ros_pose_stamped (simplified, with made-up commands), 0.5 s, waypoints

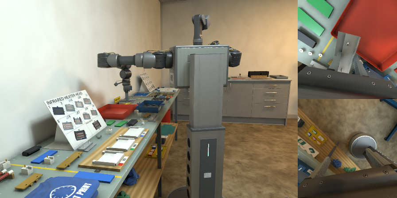R 397 -88 148, 0 0 -100, -75 -66 0, 110. L 350 487 148, 0 0 -100, 100 7 0, 37. Base. Camera -1327 484 461, 98 -10 -18, -11 -99 -2
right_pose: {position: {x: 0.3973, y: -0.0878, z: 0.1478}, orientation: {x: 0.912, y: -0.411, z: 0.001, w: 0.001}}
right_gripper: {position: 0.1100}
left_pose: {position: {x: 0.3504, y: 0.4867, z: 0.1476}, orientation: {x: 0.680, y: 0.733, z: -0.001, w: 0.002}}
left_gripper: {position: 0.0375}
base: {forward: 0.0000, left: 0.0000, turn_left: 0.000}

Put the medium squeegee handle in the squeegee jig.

right_pose: {position: {x: 0.3977, y: -0.0877, z: 0.1475}, orientation: {x: 0.912, y: -0.411, z: 0.001, w: 0.001}}
left_pose: {position: {x: 0.3504, y: 0.4864, z: 0.1482}, orientation: {x: 0.680, y: 0.733, z: -0.001, w: 0.002}}
left_gripper: {position: 0.0285}
base: {forward: 0.0001, left: 0.0000, turn_left: 0.309}
